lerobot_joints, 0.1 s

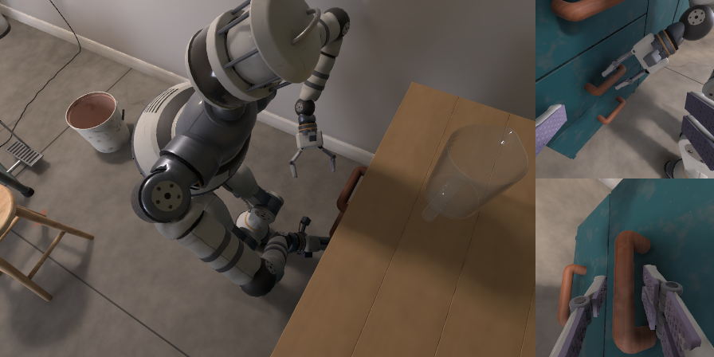R joints 79 4 43 75 148 -47 -114, 352 71 63, 55 56 -61, 74 0 67, 41. L joints 91 79 30 123 82 -37 -47, 212 207 214, 51 -66 -55, -79 -61 0, 120. Torso joints 314. Camera 438 -368 1220, -31 41 -86, 86 50 -6
{"right_j1.pos": 78.6, "right_j2.pos": 4.0, "right_j3.pos": 42.6, "right_j4.pos": 74.8, "right_j5.pos": 148.0, "right_j6.pos": -47.4, "right_j7.pos": -114.3, "right_grip.pos": 34, "left_j1.pos": 91.2, "left_j2.pos": 78.6, "left_j3.pos": 30.3, "left_j4.pos": 122.9, "left_j5.pos": 81.8, "left_j6.pos": -37.2, "left_j7.pos": -46.7, "left_grip.pos": 100, "t1.pos": 314.1}

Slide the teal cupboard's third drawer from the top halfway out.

{"right_j1.pos": 77.5, "right_j2.pos": 2.0, "right_j3.pos": 42.7, "right_j4.pos": 69.8, "right_j5.pos": 147.8, "right_j6.pos": -44.8, "right_j7.pos": -113.1, "right_grip.pos": 34, "left_j1.pos": 91.2, "left_j2.pos": 78.5, "left_j3.pos": 30.3, "left_j4.pos": 122.9, "left_j5.pos": 81.7, "left_j6.pos": -37.3, "left_j7.pos": -46.6, "left_grip.pos": 100, "t1.pos": 314.1}
